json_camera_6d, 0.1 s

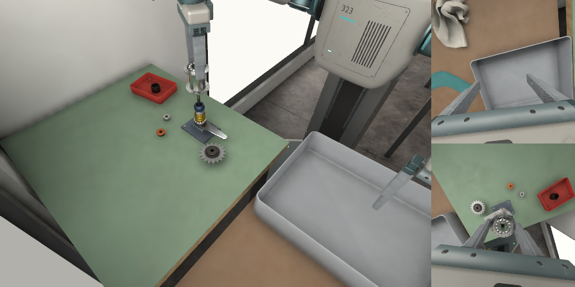R -52 -205 670, 0 66 75, -29 -72 63, 67. L 361 152 445, 1 66 76, -67 -56 49, 128. Base. Camera 1459, -1 -66 -75
{"right": {"position": [-0.052, -0.205, 0.670], "rotation": [-0.956, 0.224, -0.190, -0.294, -0.720, 0.629], "gripper": 0.067}, "left": {"position": [0.361, 0.152, 0.445], "rotation": [-0.740, 0.511, -0.437, -0.672, -0.556, 0.488], "gripper": 0.128}, "base": [0.000, 0.000, 0.000]}

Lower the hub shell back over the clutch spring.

{"right": {"position": [-0.052, -0.185, 0.694], "rotation": [-0.956, 0.224, -0.190, -0.294, -0.719, 0.629], "gripper": 0.057}, "left": {"position": [0.361, 0.152, 0.446], "rotation": [-0.740, 0.510, -0.438, -0.672, -0.556, 0.489], "gripper": 0.128}, "base": [0.000, 0.000, 0.000]}
